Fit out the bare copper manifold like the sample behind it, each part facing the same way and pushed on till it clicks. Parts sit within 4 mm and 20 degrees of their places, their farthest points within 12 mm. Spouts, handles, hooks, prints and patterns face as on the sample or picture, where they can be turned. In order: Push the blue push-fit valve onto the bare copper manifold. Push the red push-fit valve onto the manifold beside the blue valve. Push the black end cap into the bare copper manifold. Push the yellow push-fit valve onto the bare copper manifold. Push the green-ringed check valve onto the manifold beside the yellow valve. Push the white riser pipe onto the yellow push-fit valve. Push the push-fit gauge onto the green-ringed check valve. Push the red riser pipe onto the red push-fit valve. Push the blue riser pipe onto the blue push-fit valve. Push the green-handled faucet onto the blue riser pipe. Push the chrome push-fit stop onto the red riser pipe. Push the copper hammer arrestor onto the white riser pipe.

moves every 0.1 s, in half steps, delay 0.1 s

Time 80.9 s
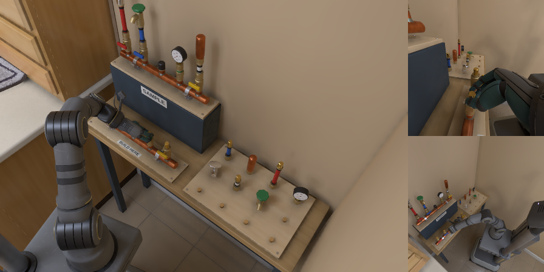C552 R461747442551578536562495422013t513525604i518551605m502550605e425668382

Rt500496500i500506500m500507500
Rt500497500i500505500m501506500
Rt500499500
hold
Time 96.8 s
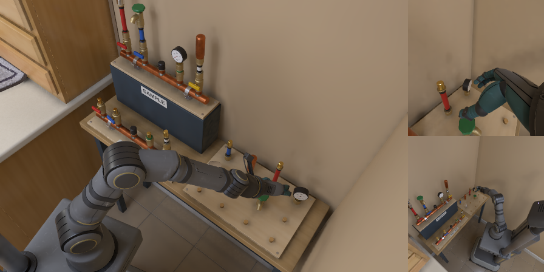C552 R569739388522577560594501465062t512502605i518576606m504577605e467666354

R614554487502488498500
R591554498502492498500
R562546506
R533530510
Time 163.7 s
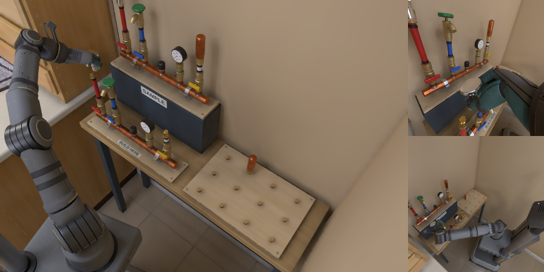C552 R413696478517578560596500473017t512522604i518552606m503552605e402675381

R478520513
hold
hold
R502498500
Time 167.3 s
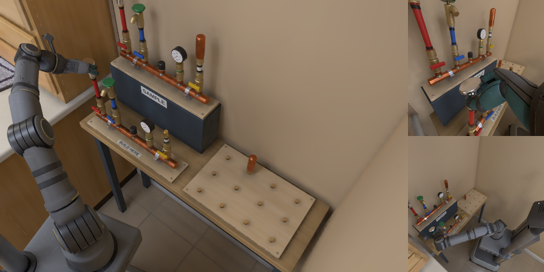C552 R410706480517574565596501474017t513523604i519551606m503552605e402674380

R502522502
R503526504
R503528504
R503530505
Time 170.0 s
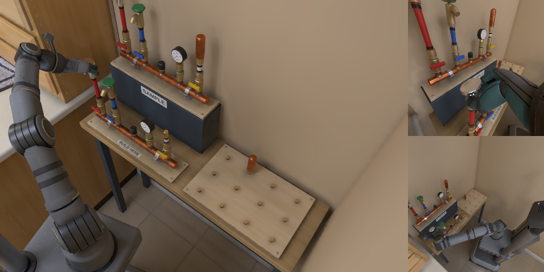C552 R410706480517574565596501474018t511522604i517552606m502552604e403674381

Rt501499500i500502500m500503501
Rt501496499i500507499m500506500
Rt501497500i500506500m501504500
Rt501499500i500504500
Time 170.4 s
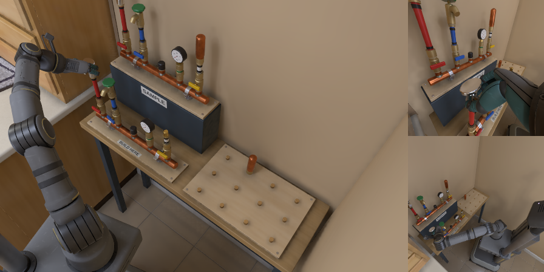C552 R411706480517574565596501474026t512518604i518557605m502557605e403674381

Rt501501501m501501500
hold
R502500500
Rt500501500
hold
R502500500
hold
R500490488t500495500i500506500m500506500
R496472468t500493500i500507500m500508500
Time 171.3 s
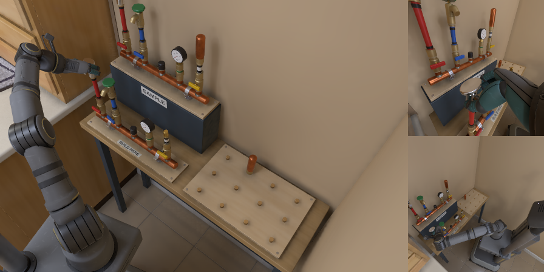C552 R410706480517574565596501474028t513519604i518559606m503559605e403674381

R508458447
R537454431500504500500
R573464430500506500500t500499500m501500500
R601482436500508500500
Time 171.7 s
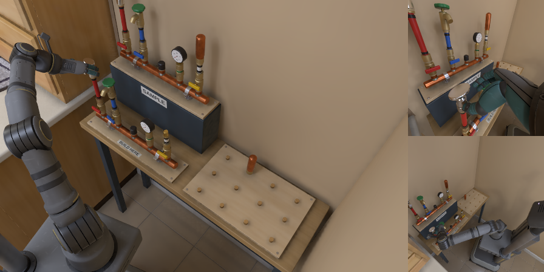C552 R412701473517574565596501473041t513513604i518566606m503567605e405668374

R615500446500508500500
R623512452500508500500
R624520456498508500500
R624526458498508500500
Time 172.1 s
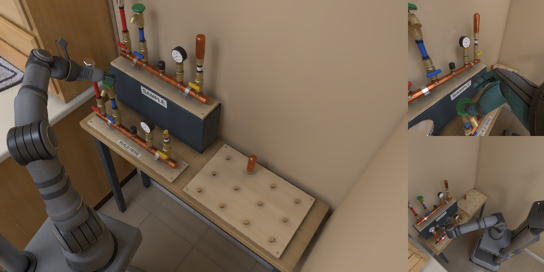C552 R430699462520574565595501469041t513512604i518566606m504566605e415658363

R625528460498510500500
R623532461500510500500
R623534461500510500500
R620538459500510498500
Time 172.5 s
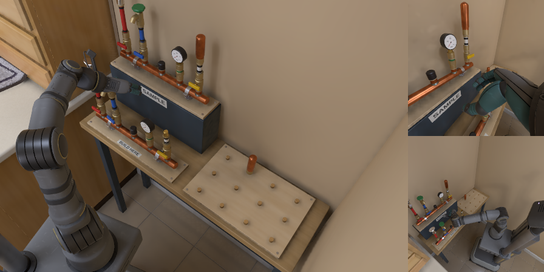C552 R454705454523574563593501464041t513512604i518566606m504566605e424655356

R620538459500510498500
R618540460500510500500
R618542460500510500500
R616544458500510500500
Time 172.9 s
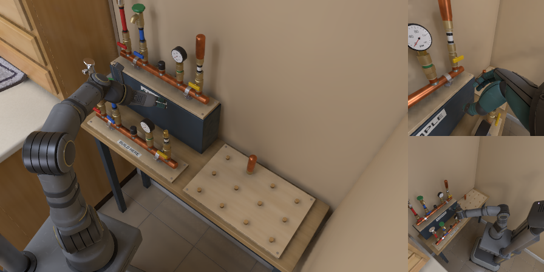C552 R472711448527574562591501459041t513512604i518566606m504566605e427654354

R616546458500510500500e501502516
R616548456500510500500
R614550456498510500500
R613550454498510498500
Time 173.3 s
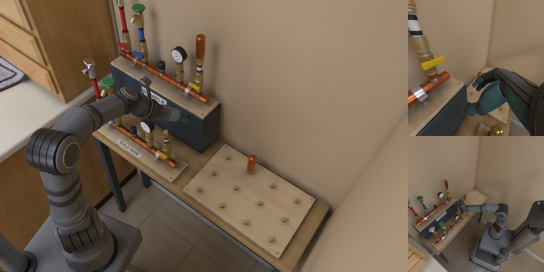C552 R492719440530574560589501454041t513512604i518566606m504566605e429654356

R611552455500510500500
R609554455500510500500
R609556453500510500500
R609558453500510500500
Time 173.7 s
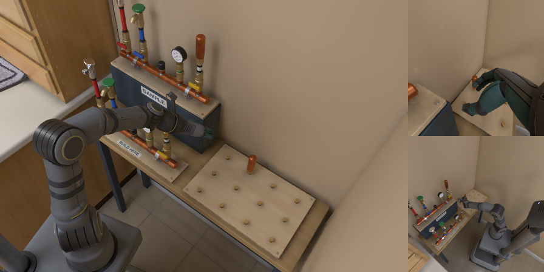C552 R512728432534574558586501449041t513512604i518566606m504566605e429657364

R606560452500508500500
R606562452500508498500
R603566453500508498500
R599568455500508500500
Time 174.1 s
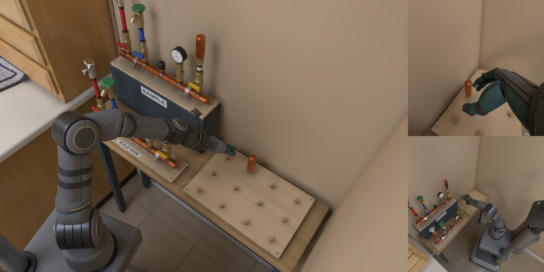C552 R531739424537574556583501444041t513512604i518566606m504566605e434663376

R587566464500506500500
R571560477500504500500
R549544490
R526524497
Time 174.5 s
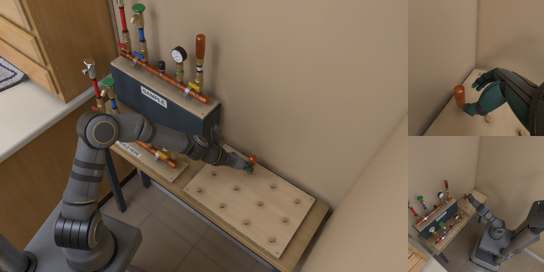C552 R546750417539574554581500441041t513512604i518566606m504566605e443674387

hold
hold
hold
hold
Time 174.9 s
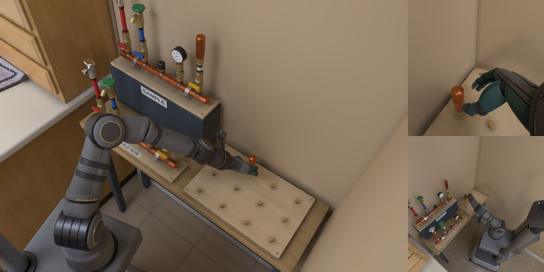C552 R550754417540574554580500441041t513512604i518566606m504566605e445678390

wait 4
R504510509
R510522520
R518534529
R523540532500502500500t500503500i500497500m500498500
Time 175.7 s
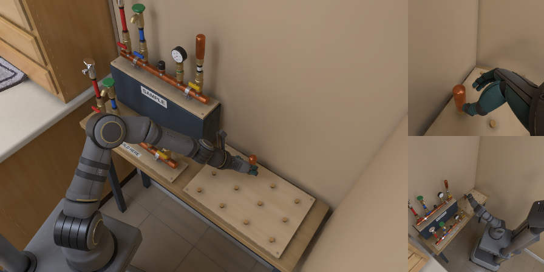C552 R551756419540574554581500441041t513512604i518566606m504566605e447681391

R521536531t500505500i500495500m500495500e529532510
R517530523t500505500i500494500e522528510
R511518514t500505500i500494500m500496500e511518506
Rt500504500i500494500m500496500e505508503
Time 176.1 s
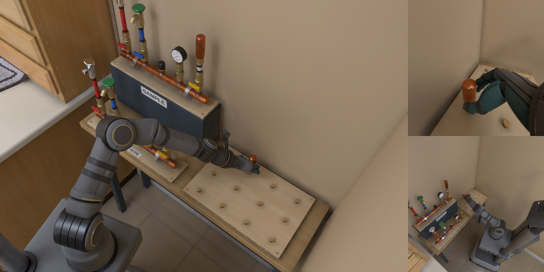C552 R554761423540574553580500440034t513516604i518562606m504562605e451685392

Rt500504500i500494500m500496500
Rt500504500i500494500m500496500
Rt500499500i500499499m500496500
Ri500500499m499495500
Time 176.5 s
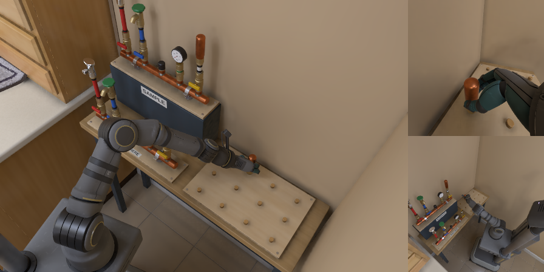C552 R554763424540574554580500440026t513519605i518557606m504558605e451686393

Rt500505499i500495499m499500500
Rt501512498i500492499m500500499
Rt501513497i499491498
R500496500m500498499
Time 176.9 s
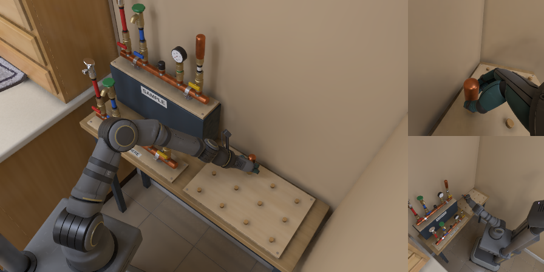C552 R554763424540574554580500440024t513520605i518556606m503557605e451686393

R500476500i499491497m500497499
R498452502
R489422508500498500500
R478400513498496500500t502512498i500491498e495424438
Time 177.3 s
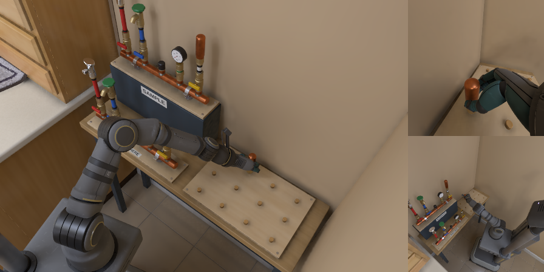C552 R554759424540574554580500440024t512520604i518555605m503557605e452683391

R455390521498494502500t502514497i500490497e478422433
R434392526498492502500t502515496i500489497m500497499e464426436
R414402530498492502500e452432436
R402412528498492500500
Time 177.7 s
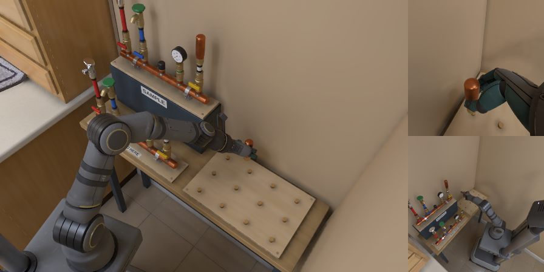C552 R546739428538575554582500443023t512520604i518555606m503557605e447667377

R393422524498492500500t502514497
R388426519498492502500
R384432513496492503500
R382434510496492503500
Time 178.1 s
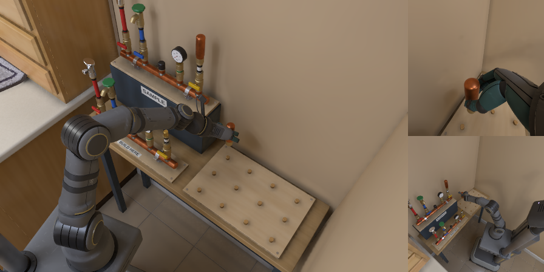C552 R530727432535576555584500446023t512520604i519555606m503556605e440660368

R379440506496492503500
R378442501498492502500
R377446497498492500500
R376450493498492500500
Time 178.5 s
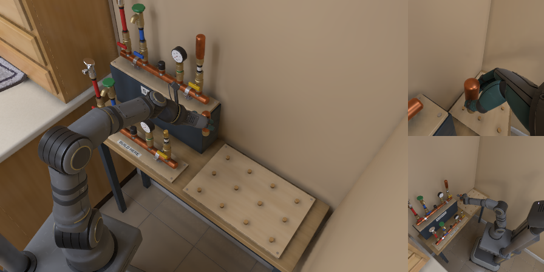C552 R509716433532577555587500451023t512520605i519555606m503556605e434654354

R377460486498494500500
R384470483498494502500
R407490482
R434506487
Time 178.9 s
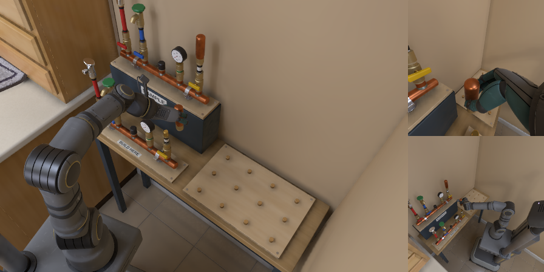C552 R487709431529578556589500454023t512520605i519555606m503556605e432652342

R464512493
hold
hold
hold
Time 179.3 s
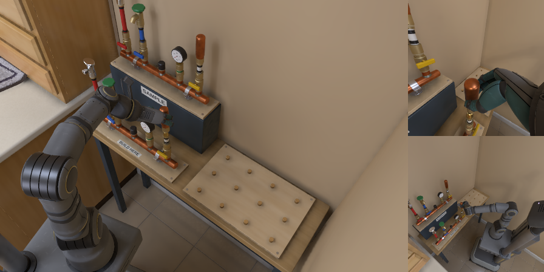C552 R478709429528578556589500455023t512520605i519555606m503556605e432652339

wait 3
R502500502i498488496
hold
hold
R502500500
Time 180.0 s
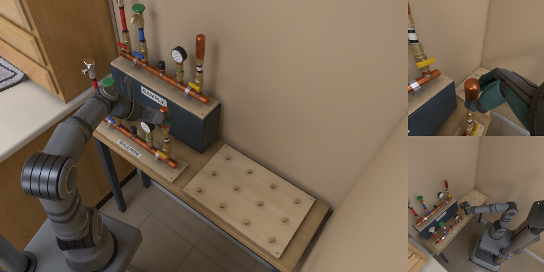C552 R478710430528578556589500455023t512520605i517555605m503556605e432652339

hold
hold
R502502500502500500500
R502508500504500501500
R502512500509500502500
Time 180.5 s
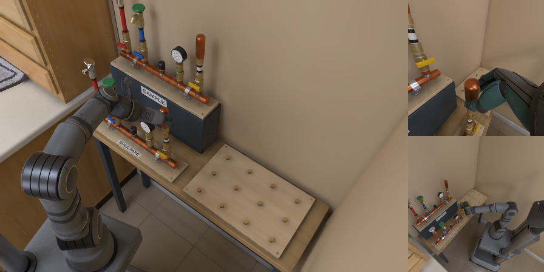C552 R478710429528578557589500455023t512520605i517555605m503556605e432652339

R502512500
R502514500
R502514502
R500514502
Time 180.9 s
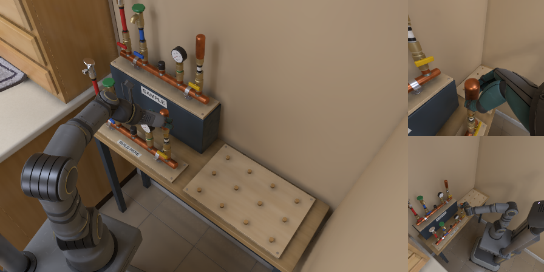C552 R478712429527576559589503455023t512520605i517555605m503556605e432652338

R500514502
R500514500
R502514500
R502512500
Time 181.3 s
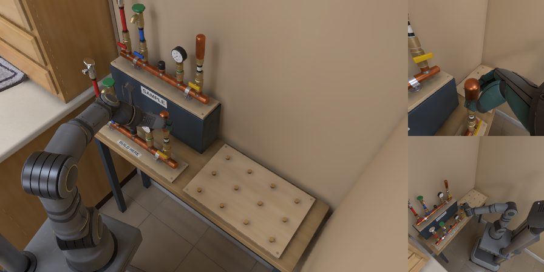C552 R478715430527576559589503455023t512520605i517555605m503556605e432652340

R502512500
R502510500
R502510500
R500508500
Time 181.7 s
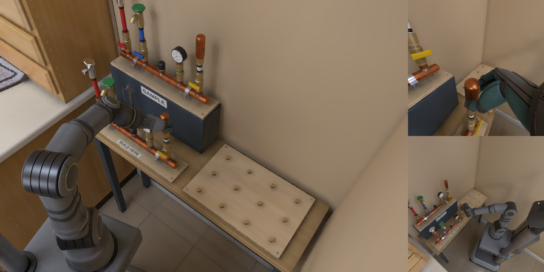C552 R478717430528576559589503455023t513520605i517555605m503556604e432652340

R500508502
hold
Rt500515496m501499500
R502500502
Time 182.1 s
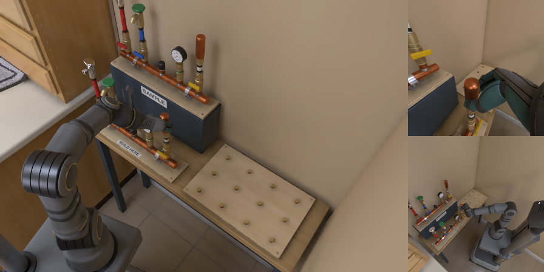C552 R478717429528576559589503455023t514520605i517555605m503556604e432652340

hold
hold
hold
hold
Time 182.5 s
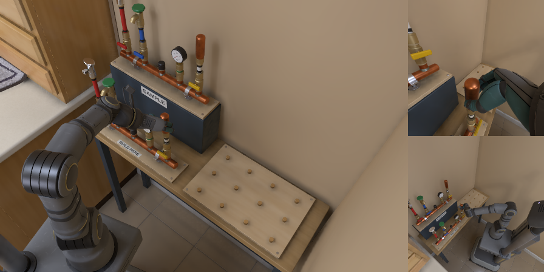C552 R478717429528576559589503455023t513520605i517555605m504556605e432652340

hold
R500504502t501526491i500481493m500494498
R500508502t504539481i500472487m500489496
R500514502t505544476i499468484m500487495
R502518502i499468483m500486495
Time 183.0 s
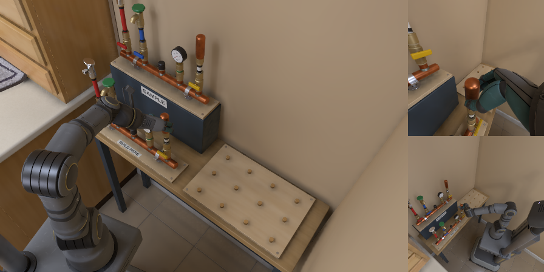C552 R478717430528576559589503455022t513521604i517555605m504556604e432652340

R502520502
R502524502
R502526502t506543475i498468484m501486494
R502528502
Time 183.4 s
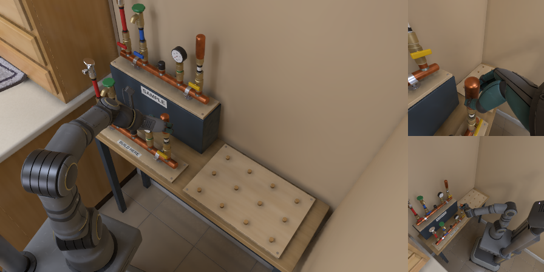C552 R478718429528575560589503455021t514522604i518555605m503556604e432652341

R503530504
R503530504
R503500504498500500500
R503500504498500502500
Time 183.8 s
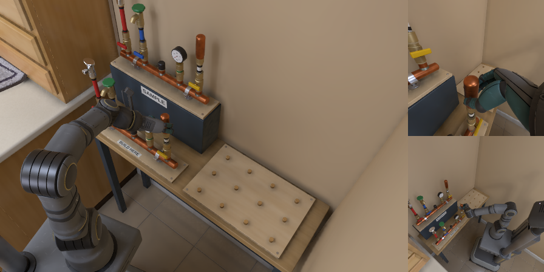C552 R478718429528575560590502456021t516522604i520555606m505556604e432652341

hold
hold
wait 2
R503500504498500500500
R502496502
